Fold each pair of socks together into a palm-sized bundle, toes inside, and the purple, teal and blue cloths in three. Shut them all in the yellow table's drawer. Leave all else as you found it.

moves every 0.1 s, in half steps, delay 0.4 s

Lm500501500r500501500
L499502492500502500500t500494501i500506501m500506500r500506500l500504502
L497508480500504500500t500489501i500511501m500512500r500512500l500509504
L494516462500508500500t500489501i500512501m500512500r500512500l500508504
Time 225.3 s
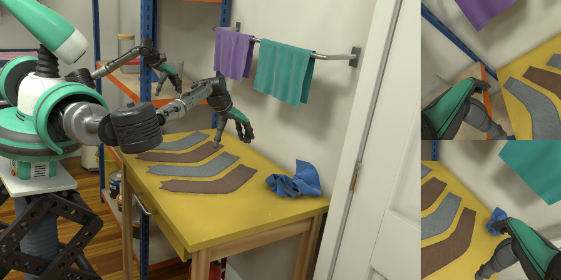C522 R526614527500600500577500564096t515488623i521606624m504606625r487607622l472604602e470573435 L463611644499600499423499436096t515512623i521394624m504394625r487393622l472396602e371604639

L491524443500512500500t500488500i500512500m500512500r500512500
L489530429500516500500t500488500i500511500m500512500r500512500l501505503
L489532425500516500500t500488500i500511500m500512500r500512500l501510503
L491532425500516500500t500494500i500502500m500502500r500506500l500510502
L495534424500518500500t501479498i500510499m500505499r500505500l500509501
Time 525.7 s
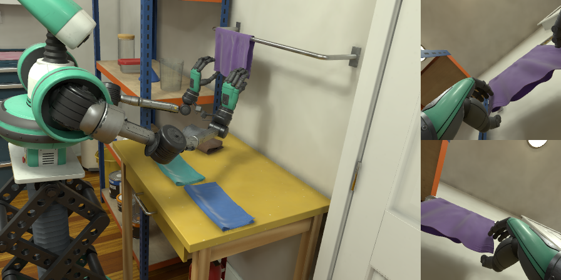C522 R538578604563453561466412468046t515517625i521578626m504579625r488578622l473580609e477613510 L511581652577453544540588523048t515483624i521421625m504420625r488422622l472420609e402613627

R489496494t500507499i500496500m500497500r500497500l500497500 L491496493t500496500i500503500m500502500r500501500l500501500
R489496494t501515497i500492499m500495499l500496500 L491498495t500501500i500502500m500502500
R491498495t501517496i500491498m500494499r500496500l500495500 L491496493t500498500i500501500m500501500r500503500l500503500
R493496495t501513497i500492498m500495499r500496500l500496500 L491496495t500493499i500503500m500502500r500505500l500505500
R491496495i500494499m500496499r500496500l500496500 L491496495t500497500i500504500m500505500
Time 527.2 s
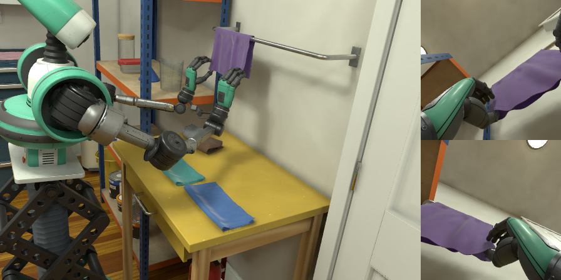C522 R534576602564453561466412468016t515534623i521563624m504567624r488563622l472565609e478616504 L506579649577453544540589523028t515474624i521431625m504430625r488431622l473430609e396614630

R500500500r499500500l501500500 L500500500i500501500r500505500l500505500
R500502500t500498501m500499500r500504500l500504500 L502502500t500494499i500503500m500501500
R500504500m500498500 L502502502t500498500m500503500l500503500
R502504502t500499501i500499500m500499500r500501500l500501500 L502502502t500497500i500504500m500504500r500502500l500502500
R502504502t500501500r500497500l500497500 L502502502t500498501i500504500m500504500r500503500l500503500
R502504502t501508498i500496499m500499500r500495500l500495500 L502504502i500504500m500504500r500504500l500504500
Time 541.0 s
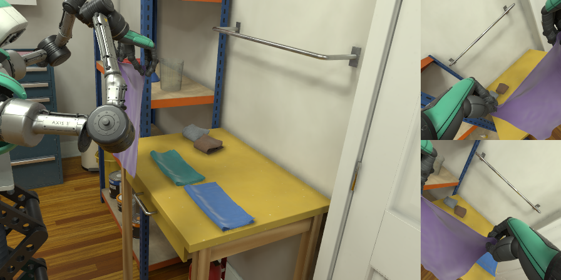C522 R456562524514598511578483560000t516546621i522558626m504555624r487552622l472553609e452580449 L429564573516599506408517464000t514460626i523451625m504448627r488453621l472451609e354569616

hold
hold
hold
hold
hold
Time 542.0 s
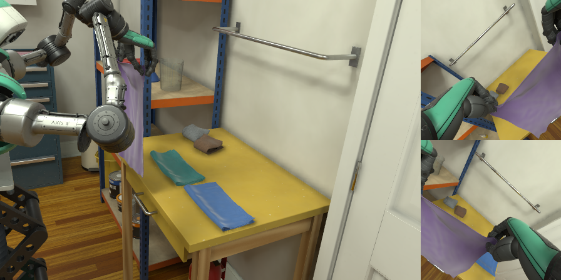C522 R456562524514598511578483560000t516546621i522558626m504555624r487552622l472553609e452580449 L428563573516599507408517464000t514460626i523451625m504448627r488453621l472451609e354569616

hold
hold
hold
hold
hold
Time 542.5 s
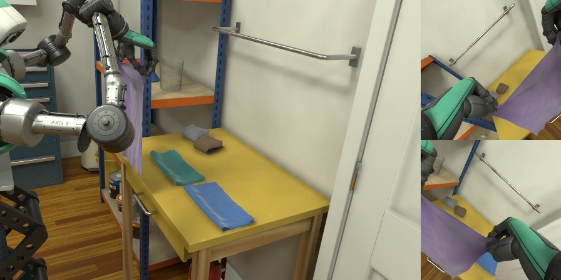C522 R456562524514598511578483560000t516546621i522558626m504555624r487552622l472553609e452580449 L428563573516599507408517464000t514460626i523451625m504448627r488453621l472451609e354569616

hold
hold
hold
hold
hold
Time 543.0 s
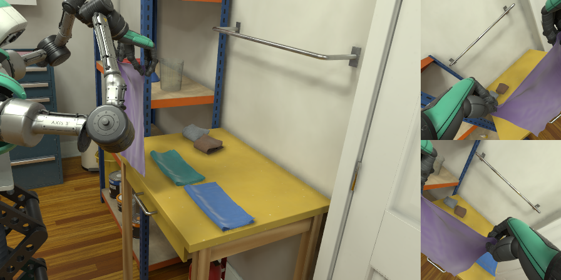C522 R456562524514598511578483560000t516546621i522558626m504555624r487552622l472553609e452580449 L428563573516599507408517464000t514460626i523451625m504448627r488453621l472451609e354569616

hold
hold
hold
hold
hold
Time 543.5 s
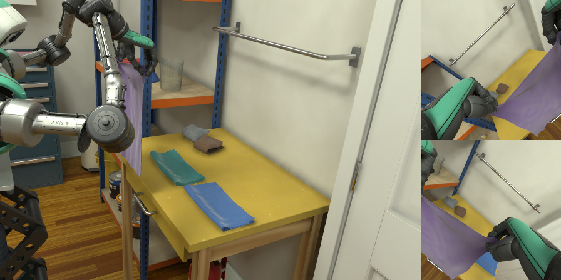C522 R456562524514598511578483560000t516546621i522558626m504555624r487552622l472553609e452580449 L428563573516599507408517464000t514460626i523451625m504448627r488453621l472451609e354569616

hold
hold
hold
hold
hold
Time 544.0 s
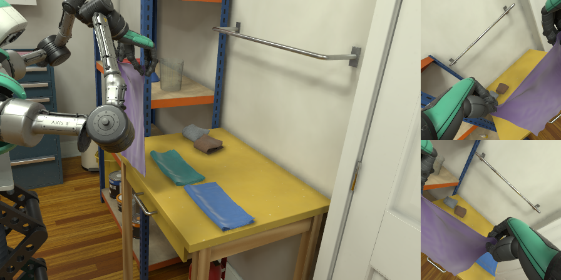C522 R456562524514598511578483560000t516546621i522558626m504555624r487552622l472553609e452580449 L428563573516599507408517464000t514460626i523451625m504448627r488453621l472451609e354569616

hold
hold
hold
hold
hold
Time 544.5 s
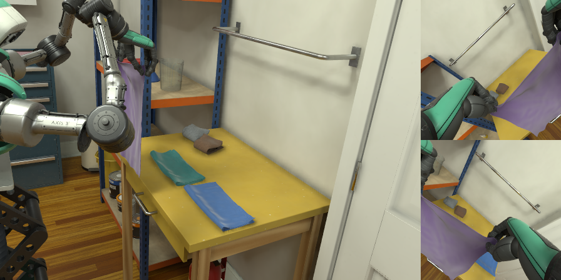C522 R456562524514598511578483560000t516546621i522558626m504555624r487552622l472553609e452580449 L428563573516599507408517464000t514460626i523451625m504448627r488453621l472451609e354569616

hold
hold
hold
hold
hold
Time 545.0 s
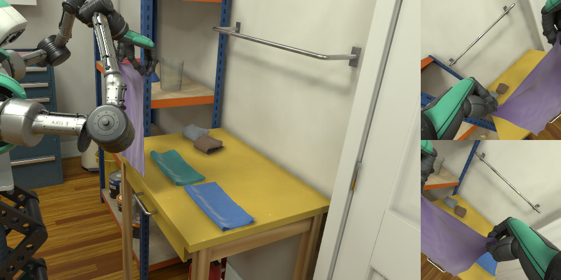C522 R456562524514598511578483560000t516546621i522558626m504555624r487552622l472553609e452580449 L428563573516599507408517464000t514460626i523451625m504448627r488453621l472451609e354569616

hold
hold
hold
R496508499502500498500 L496504499500500498500
R492520499e499504478 L490510500501500496500e479498507
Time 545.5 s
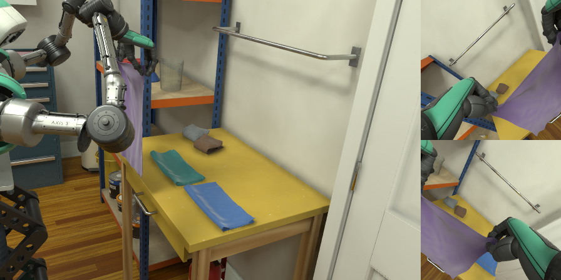C522 R456562524514598511578483560000t516546621i522558626m504555624r487552622l472553609e452580449 L428563573516599507408517464000t514460626i523451625m504448627r488453621l472451609e354569616

R486534498502500498500e496506462 L486520498e468496513
R484546498504498497500e493506451 L484530498501498496500e468504513
R488556500502498498500e489504443 L488540498e476516514
R496562499e489504443 L494550501
R504562501497500505500e490506463 L503558504499500504500
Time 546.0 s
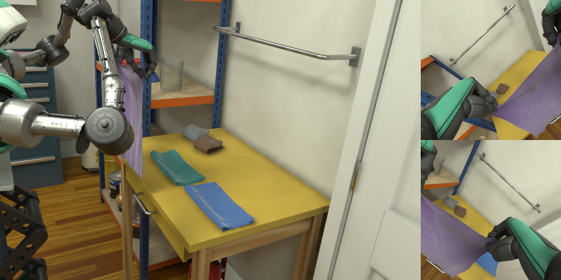C522 R456564524515598511578481559000t516546621i522558626m504555624r487552622l472553609e452581447 L428565573517598507408518465000t514460626i523451625m504448627r488453621l472451609e353569616

R509562505495500507500 L509562505497500509500
R516544510495500507500 L518544511495500509500
R524524515495500507500 L527524516497500509500
R540510522497500507500 L540512522497500507500
R551506529497500505500 L553506530499500504500
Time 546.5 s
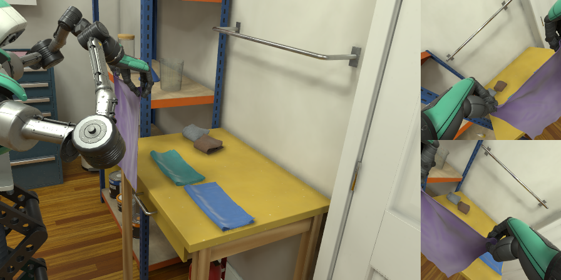C522 R454578523515598511578481560000t516546621i522558626m504555624r487552622l472553609e450582435 L425576573518598507409520464000t514460626i523451625m504448627r488453621l472451609e346574619

R557508532497500505500 L560506533499500504500
R557508532 L560506533499500504500
R553512530498500502500 L557512532499500504500
R549516529498500502500 L553514530498500502500e521500491
R546520525498500502500 L549520529498500502500e519500491
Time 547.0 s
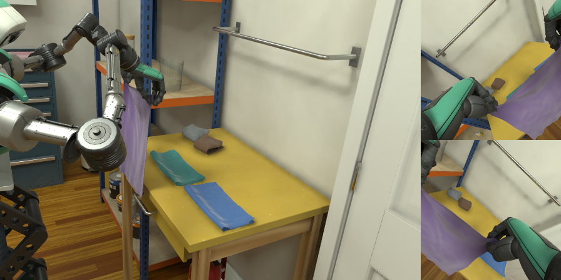C522 R463585529509599507579489561000t516546621i522558626m504555624r487552622l472553609e450585438 L435583579511599504408512463000t514460626i523451625m504448627r488453621l472451609e349577618

R544524526498500502500 L547524527498500502500e523512488
R542526524 L544528526500500502500e526518486
R540530522498500502500 L544530524500500502500e521516489
R538534521 L542534524
R538536521498500500500 L540538522498500502500
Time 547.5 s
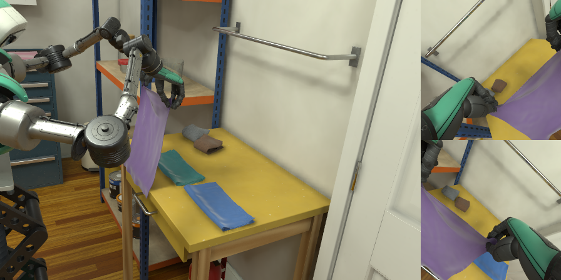C522 R475589536506600505579492561000t516546621i522558626m504555624r487552622l472553609e451586445 L448587586507600503407508463000t514460626i523451625m504448627r488453621l472451609e356577616

R535538519498502500500 L538540523
R533540519 L538540521
R533542519500500502500 L536542521500500500500
R535542519 L536544521500500502500
R535542519500500500500 L536544521
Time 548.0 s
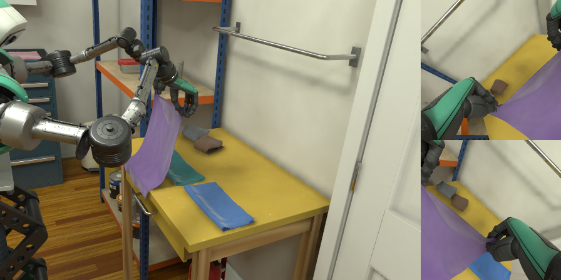C522 R487598542504600503579495561000t516546621i522558626m504555624r487552622l472553609e452588450 L461597593504600501407504463000t514460626i523451625m504448627r488453621l472451609e361581613

R535540519 L538542521
R534540521 L538542523
R535538519 L538540521
R535538519 L538540521
R535538519 L536540521
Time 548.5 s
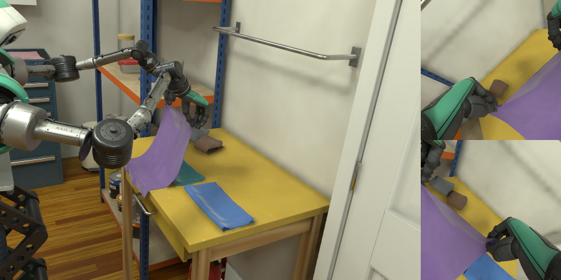C522 R496609548502600502579497561000t516546621i522558626m504555624r487552622l472553609e451592455 L470608599503600501407503464000t514460626i523451625m504448627r488453621l472451609e366585609

R535540519 L536542521
R533540519 L536542521
R533540519 L536544521502498498500
R533540517501500496500 L533544519501498496500
R531540518503500493500 L531544518503500493500
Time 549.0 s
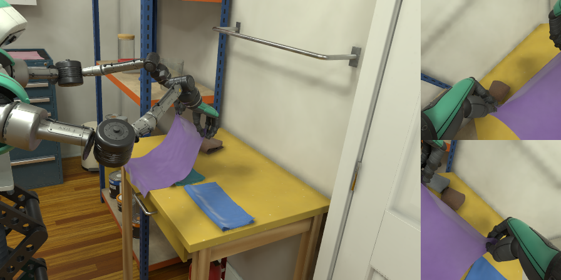C522 R505620553502600502579497561000t516546621i522558626m504555624r487552622l472553609e450594462 L480619604503600501407503464000t514460626i523451625m504448627r488453621l472451609e372588604

R527538516505500493500 L529540516503500493500
R520530511 L522532513503500493500
R513520506503500495500 L513520508
R507508503 L505510505
hold
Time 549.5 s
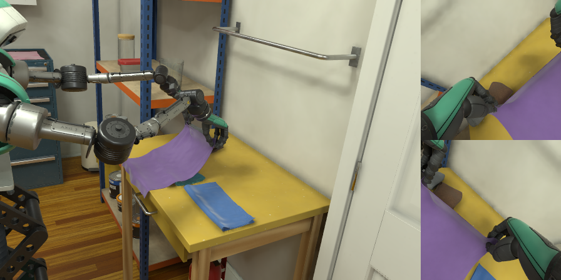C522 R514630558505600503579494561000t516546621i522558626m504555624r487552622l472553609e448596469 L489631609505600502407506463000t514460626i523451625m504448627r488453621l472451609e378591597

L500498500
hold
hold
hold
hold
hold
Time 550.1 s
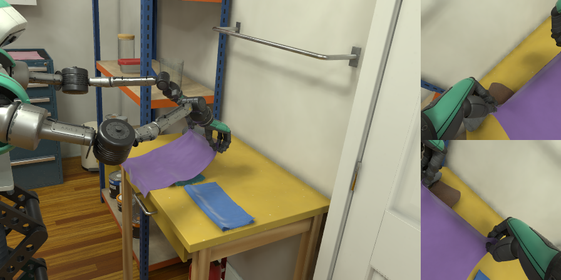C522 R517634560507600505579491561000t516546621i522558626m504555624r487552622l472553609e448598472 L492635611508600503407508463000t514460626i523451625m504448627r488453621l472451609e381592594

R502500500 L500500502
R504500501 L504500501
R507498505 L507498503
R507498505 L509498505
R507498505 L507498505
L505500503
hold
R500500500
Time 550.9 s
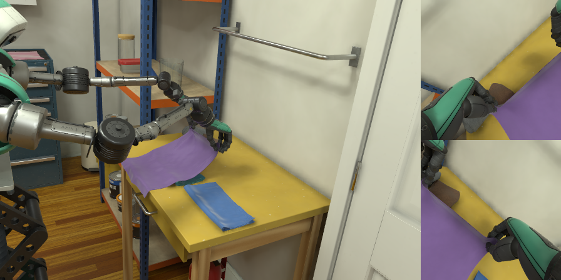C522 R518634560507600505579491561000t516546621i522558626m504555624r487552622l472553609e447598473 L493635611508600503407508463000t514460626i523451625m504448627r488453621l472451609e382592593

hold
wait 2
R498500498 L493496495
R493500495 L484494490500500498500e478502530
R487502492 L474492486e466508542
R478502489502500500500 L463490481502500498500e459510547
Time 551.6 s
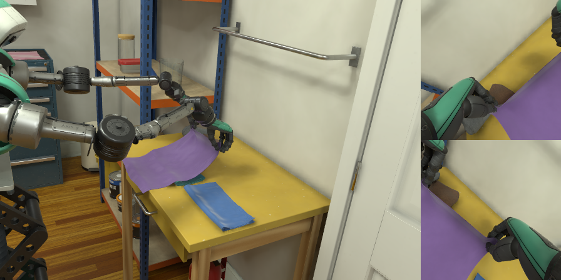C522 R519634561507600505579491561000t516546621i522558626m504555624r487552622l472553609e447597474 L494635612508600503407508463000t514460626i523451625m504448627r488453621l472451609e383591591

R471504484502500498500 L456494476502500498500e454518545
R467504481503500495500 L456496474501500496500e452518542
R462506475505500493500 L456504474501500494500e451520538
R458506474507500493500 L456506474503500491500
R456508474507500493500 L454512475505500491500
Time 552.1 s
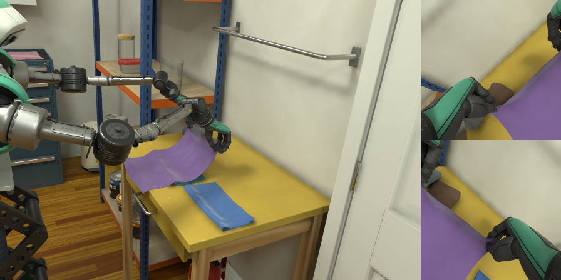C522 R516635559507600506579491561000t516546621i522558626m504555624r487552622l472553609e448599471 L489634609509600504408510463000t514460626i523451625m504448627r488453621l472451609e377592598

R458510476507500493500 L454514475504502489500
R460512478507500491500e492514449 L456514476502502490500
R462514479507500491500e493512453 L458516476502500490500
R464518479507500491500 L460522476505500491500
R466524479507500493500 L460528478505500491500
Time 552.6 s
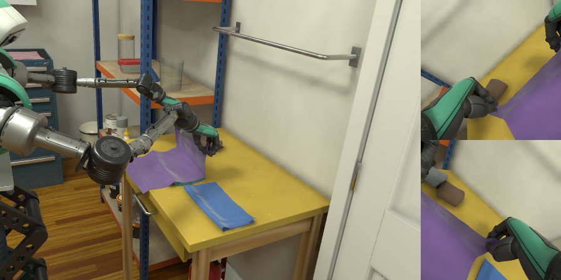C522 R507636554514599511578483560000t516546621i522558626m504555624r487552622l472553609e447605456 L478635603516599507409517463000t514460626i523451625m504448627r488453621l472451609e364598608

R469526480507500491500 L465528481504500489500
R469528482507500491500 L465534481504500489500
R471530484507500491500 L467538483504500489500
R476532485507500491500 L471538484504500489500
R478534489507500491500 L476540485504500489500e472518500
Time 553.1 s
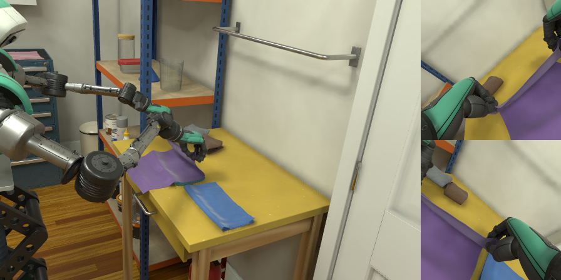C522 R497641548522596517576472559000t516546622i522558626m504555624r487552622l472553609e445610443 L467640597525596511411527465000t514460626i523451625m504448627r488453621l472451609e352603613

R482532489507500491500 L480540487502500490500
R487526492507500493500 L485534492503500491500
R491518495 L489524496
L496510499502500498500
R500502500
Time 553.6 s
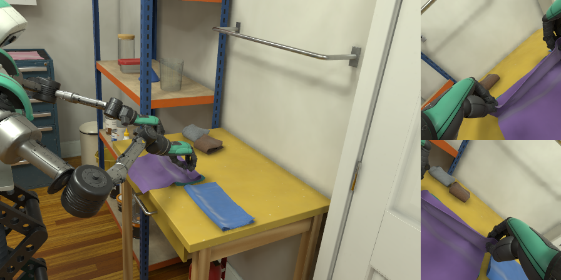C522 R491648545529593522574463557000t516546622i522558626m504555624r487552622l472553609e440615436 L460648593534593514414537466000t514460626i523451625m504448627r488453621l472451609e343609613

L500500500
hold
hold
R498496498t500501499i499496498m500503500r500505501l499505501 L498498498t502486496i498502499m500501498r499493501l499494501
R495496497t499486502i499507500m500512501r500515501l499512501 L496496499t502505499i500485503m500488500r499486501l498485501
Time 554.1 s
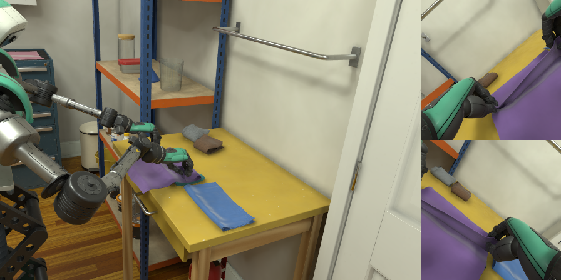C522 R489653544533591526572458555000t516546622i522558626m504555624r487552622l472553609e438617433 L457654591539591516416542466000t514460626i523452625m504448627r488453621l472451609e341612613

R493496495t499476503i500515500m500516501r500519500l500520500 L493496497t501519499i499481501m500482500r499474502l499478500
R493496495500500498500t499475503i500516500m500515501r501514499 L493496497t502522498i499477500m501485498r500482500l500483500
R493494497t500485501i500510500r500510499l501510499 L493494495i499482499m500487499r501490499l501490499
R495496497t500494500l501505500 L493494497t500507499i500491498m500493499r501495499l502493499
R495498497 L493496497
R493498497 L495500497m500499500
